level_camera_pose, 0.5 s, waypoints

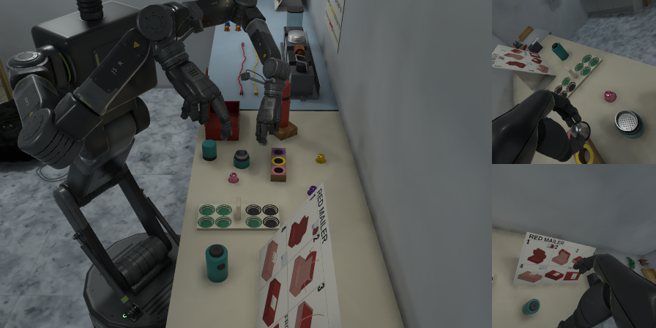R -86 521 815, 0 100 0, 80 0 -59, 96, tips 15 -12 123, 24 105 124, 6 106 125, -10 40 66, -22 39 59. L 63 845 1238, 0 100 0, 25 -1 97, 19, tips 15 -30 124, 24 -65 125, 6 -65 124, -10 -42 56, -22 -42 51. Base. Camera 1778, 0 61 79, 100 0 0
R478630454500600500580500441096t500500500i500500500m500500500r500500500l500500500 L516711560500600500525499597019t500500500i500500500m500500500r500500500l500500500 B500500500

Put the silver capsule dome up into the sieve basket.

Ri499500500 L497722565500600500528500596005t501493498i499504499m500503499l501501501
